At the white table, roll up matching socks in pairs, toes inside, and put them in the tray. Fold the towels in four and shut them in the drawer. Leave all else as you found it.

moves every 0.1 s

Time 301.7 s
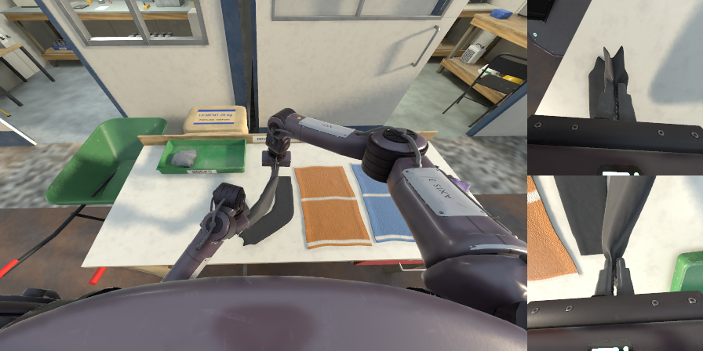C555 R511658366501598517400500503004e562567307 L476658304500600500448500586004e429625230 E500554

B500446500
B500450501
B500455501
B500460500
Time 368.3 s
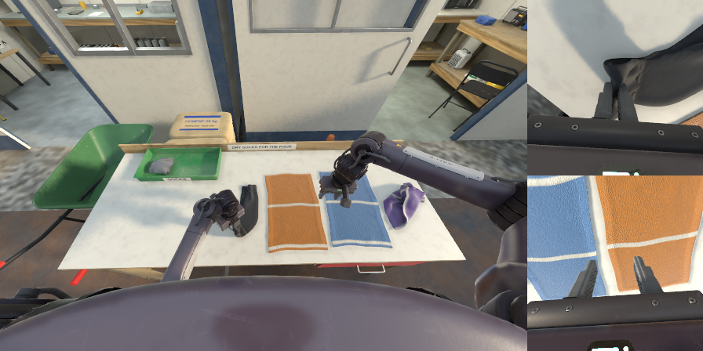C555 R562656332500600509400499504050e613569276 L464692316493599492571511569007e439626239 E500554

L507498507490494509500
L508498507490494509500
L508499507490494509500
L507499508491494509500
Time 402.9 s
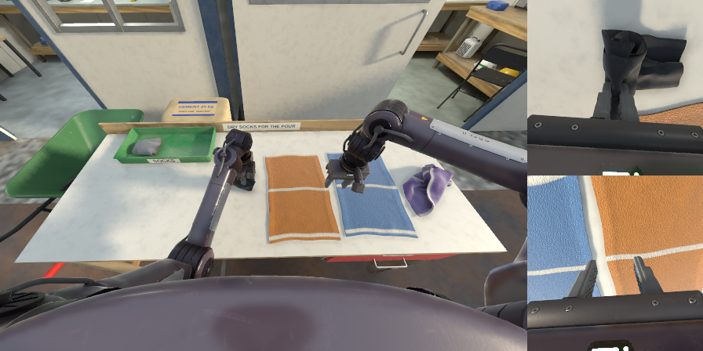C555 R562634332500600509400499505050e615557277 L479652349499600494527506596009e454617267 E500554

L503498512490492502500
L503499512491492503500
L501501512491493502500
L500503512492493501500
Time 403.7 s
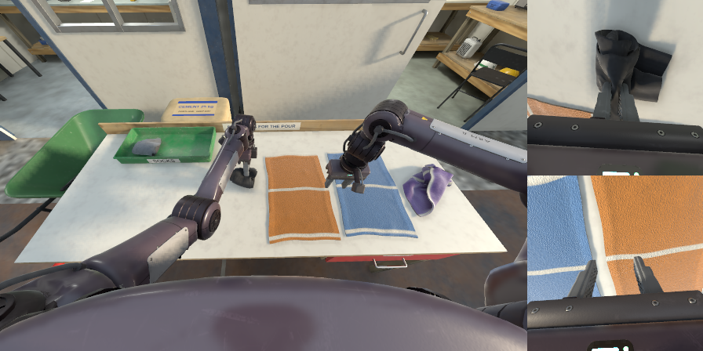C555 R562634332500600509400499505050e615556277 L481655361498595469505531595009e459598290 E500554

L498508510497495500500
L497508507498497500500
L498505504499498500500
hold
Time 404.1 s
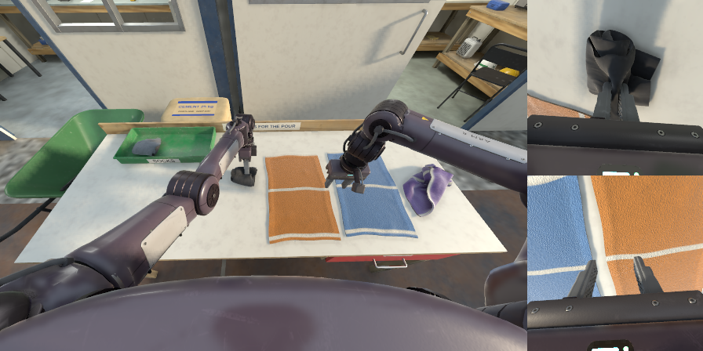C555 R562634332500600509400499505050e615556277 L480658365500594465500535594009e459586298 E500554

hold
hold
hold
hold
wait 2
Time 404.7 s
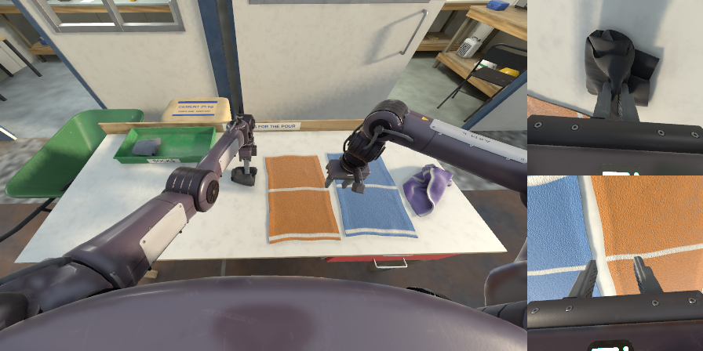C555 R562634332500600509400499505050e615556277 L480659366500594465500535594009e459585299 E500554

hold
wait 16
L498499497
L497499500503499500500
L497499503505499500500
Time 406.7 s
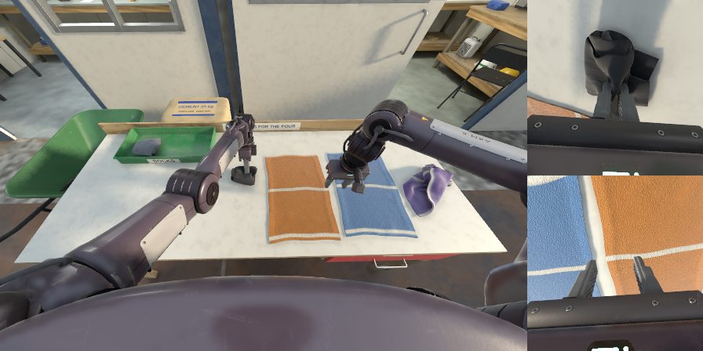C555 R562634332500600509400499505050e615556277 L480659367500595468500532595009e459586298 E500554

L497500503506499500500
L498499503506499500500
L498500501504499500500
hold
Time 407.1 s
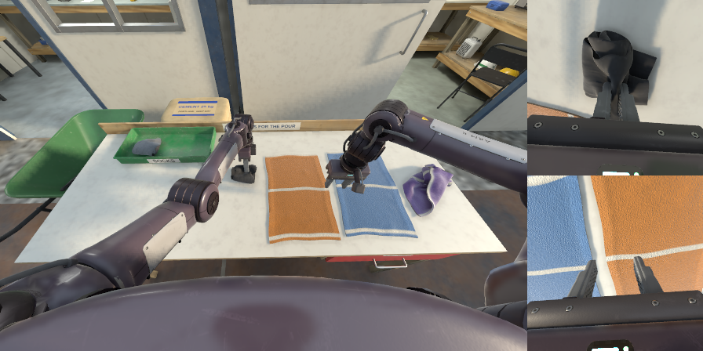C555 R562634332500600509400499505050e615556277 L480659369500597474499526597009e458591295 E500554

hold
hold
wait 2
L499498496
hold
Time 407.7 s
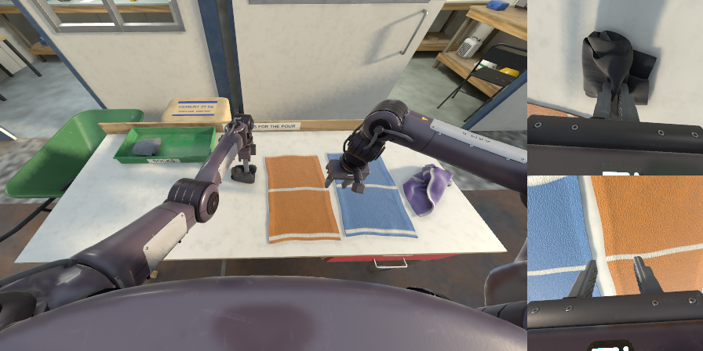C555 R562634332500600509400499505050e615556277 L480659368500597474499526597009e458592295 E500554

hold
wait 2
L499499497500500500515
hold
hold
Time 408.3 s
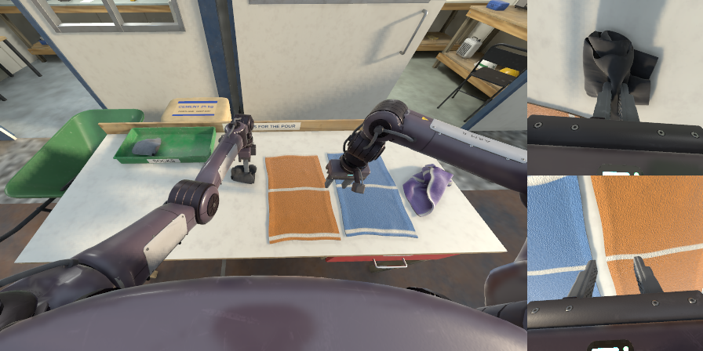C555 R562634332500600509400499505050e615556277 L480659368500597474499526597012e458592294 E500554

hold
hold
hold
hold
hold
hold
L498499498
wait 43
L499495498501500500500
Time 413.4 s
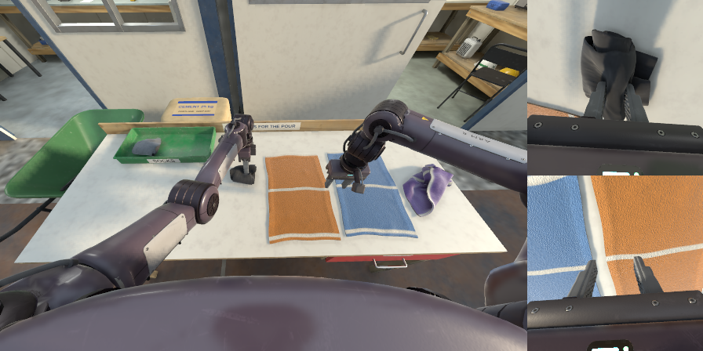C555 R562634332500600509400499505050e615556277 L480659368500597474499526597024e458592295 E500554

L499491499503500500500
L499487499505500500500
L500484499507500500500
L500481498509501499500
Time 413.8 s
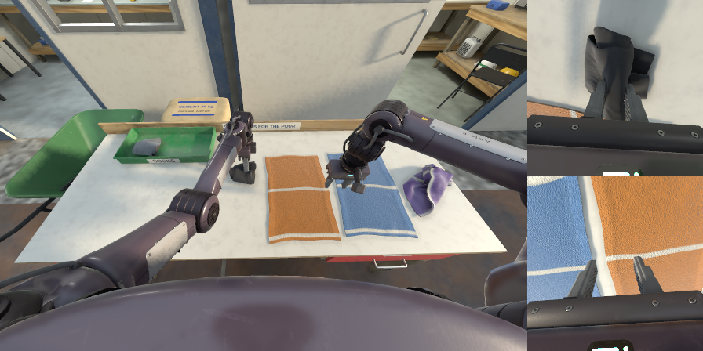C555 R562634332500600509400499505050e615556277 L480654369500598481499519598024e458598290 E500554

L500482496510502499500
L500485493510503500500
L500488489511504500500
L499493486512506500500
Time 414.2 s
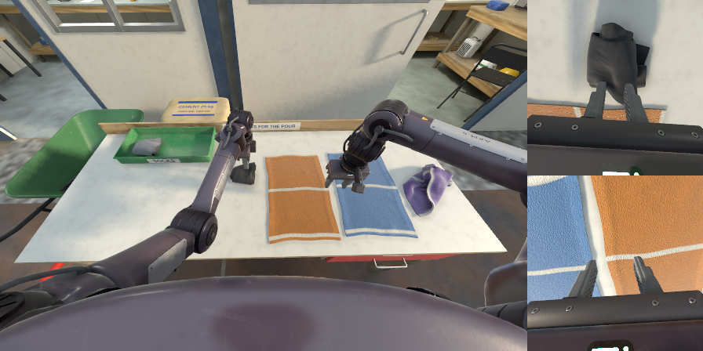C555 R562634332500600509400499505050e615556277 L480647366500600497503503600024e456608281 E500554

L497497486511506499500
L496500488508505499500
L497501492505503500500
L498501496502502500500
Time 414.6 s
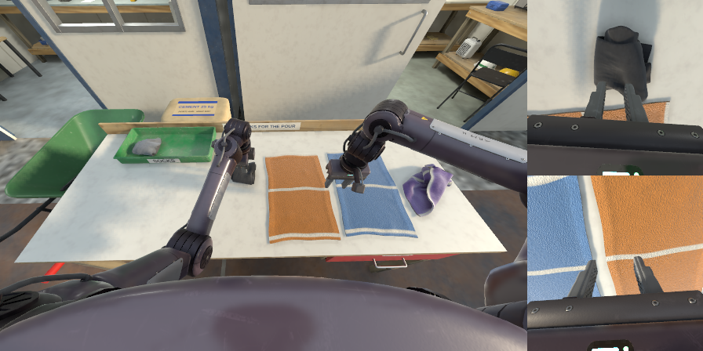C555 R562634332500600509400499505050e615557277 L479647362501599510511489599024e452615272 E500554

hold
hold
hold
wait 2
L499499500
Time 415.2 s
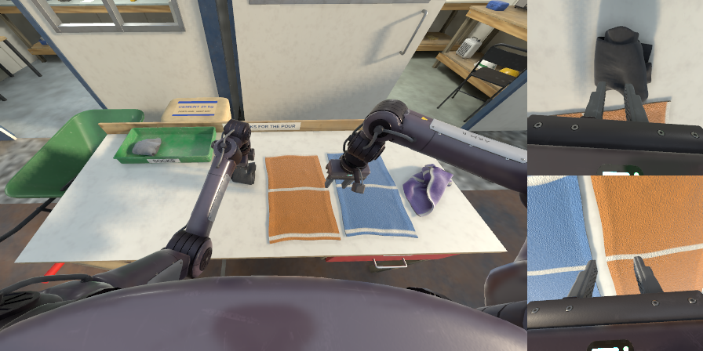C555 R562634332500600509400499505050e615557277 L479647361501599510512489599024e452615271 E500554

hold
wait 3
L499499499500500500540
L499499499500500500540
L499499499500500500540
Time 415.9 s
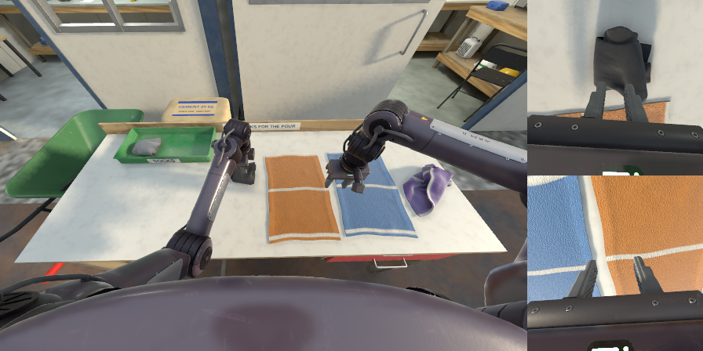C555 R562634332500600509400499505050e615557277 L479647362501599510512490599025e452615272 E500554

L499500499500500500540
L499500499500500500540
L499499499500500500540
L499499499500500500540
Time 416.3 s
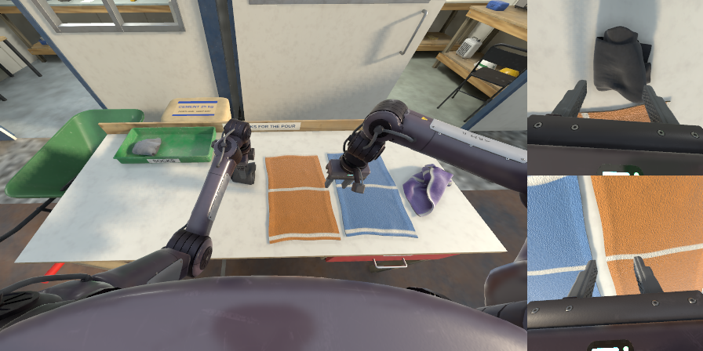C555 R562634332500600509400499505050e615557277 L479647362501599510512490599083e452615272 E500554

L499499499501500500527
hold
hold
hold
hold
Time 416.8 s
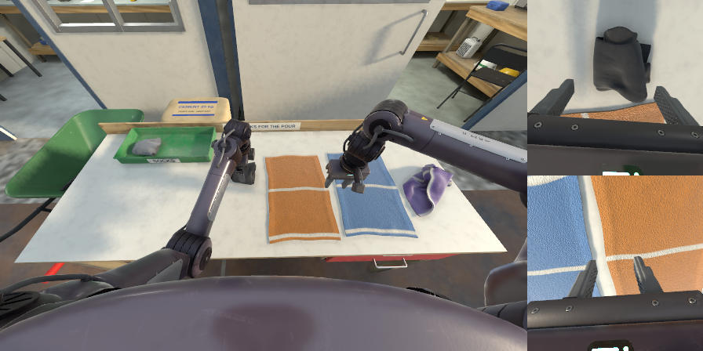C555 R562634332500600509400499505050e615557277 L479647362501599511512489599110e452615272 E500554

L499501500499499500500
L498505502499498500500
L496509506499497500500
L495513508499496500500
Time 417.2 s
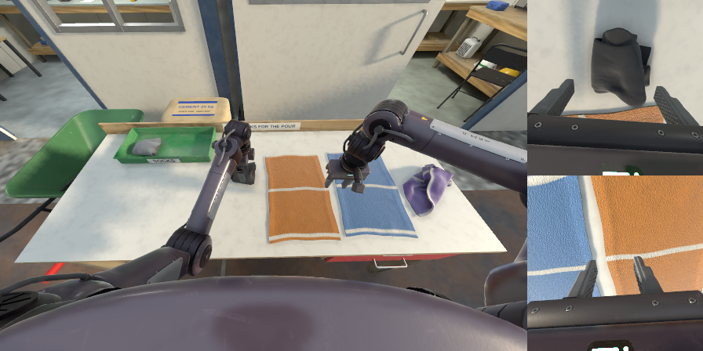C555 R562634332500600509400499505050e615557277 L479649363501600509509491599110e452614273 E500554

L495515507499496500500
L496515504499497500500
L498514502
L499514500499499500500
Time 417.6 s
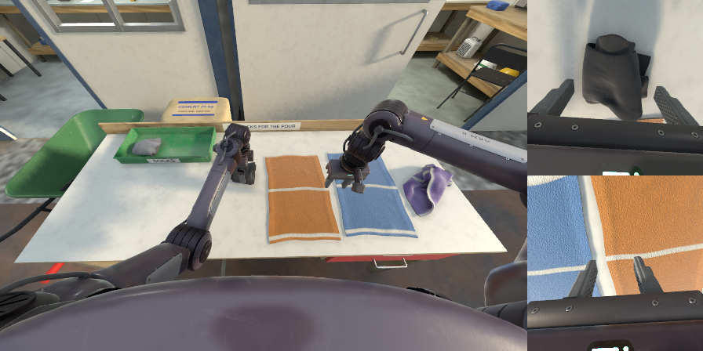C555 R562634332500600509400499504050e615557277 L478656366500600508505492600110e452613275 E500554

L499515499499500500500
L499515498499500499500
L499513499498500499500
L500511499498500500500
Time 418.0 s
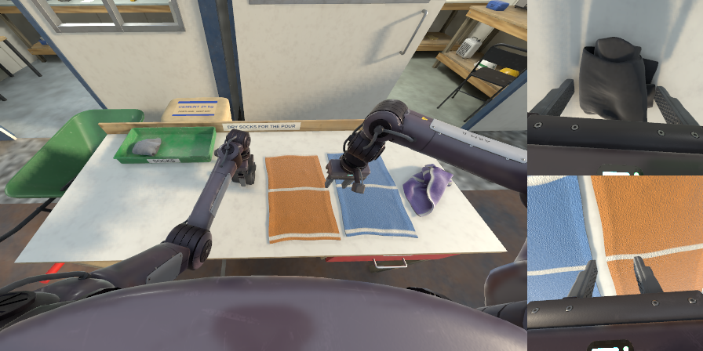C555 R562634332500600509400499505050e615557277 L477663366501600505504495600110e452613276 E500554

L500508499498500500500
L499505499498500500500
L499502500
L499501499499500500500
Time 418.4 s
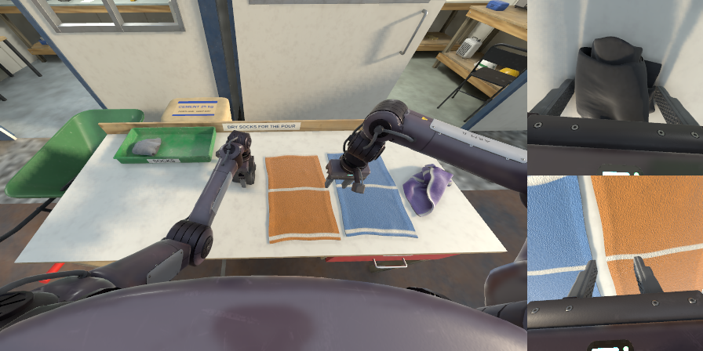C555 R562634332500600509400499505050e615557277 L478666366500600502504498600110e453611277 E500554

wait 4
L499499499500500500475
hold
hold
hold
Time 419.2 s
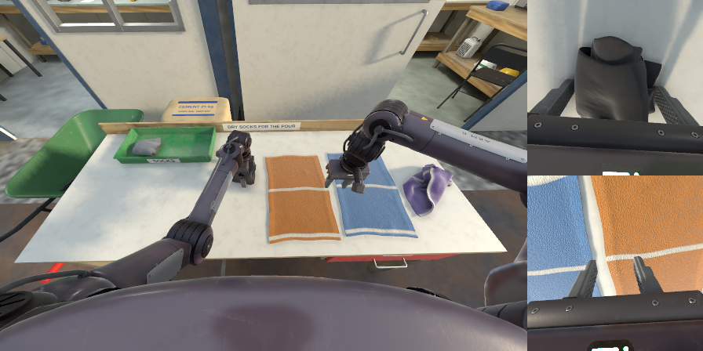C555 R562634332500600509400499505050e615557277 L478666366500600502504498600104e453611277 E500554

hold
hold
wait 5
L499500498500500500490
L499500498500500500490
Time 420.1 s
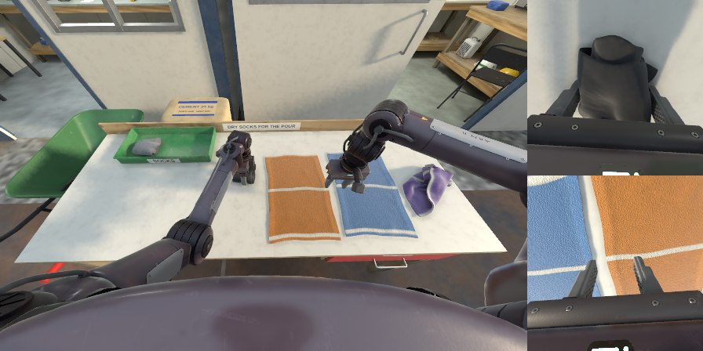C555 R562634332500600509400499505050e615557277 L478666366500600502504498600085e453611277 E500554

L499499499500500500490
L499499499
L499499499500500500490
L499499499500500500490
L499499499501500500490
hold
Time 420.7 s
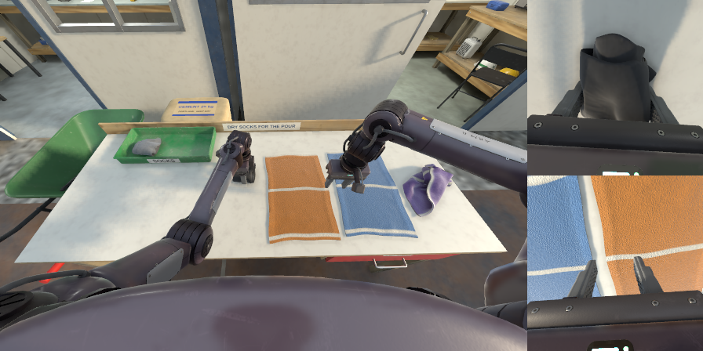C555 R562634332500600509400499505050e615557277 L478666366500600502504498600072e453611277 E500554

L499500499500500500490
L499499499500500500493
hold
hold
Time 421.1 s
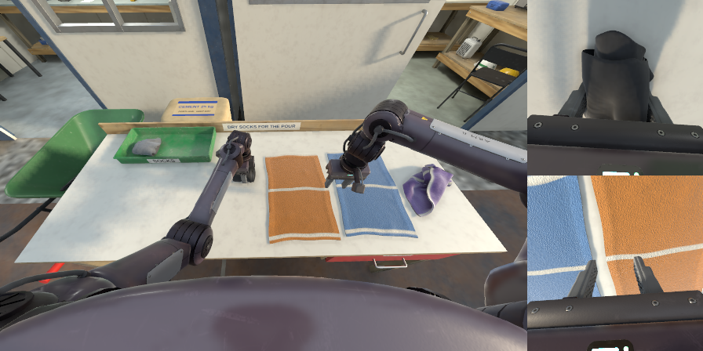C555 R562634332500600509400499505050e615557277 L478666366500600502504498600065e453611277 E500554

L499500499500500500504
hold
L499499499
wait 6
L499499498500500500490
L499499498500500500490
L499499499500500500490
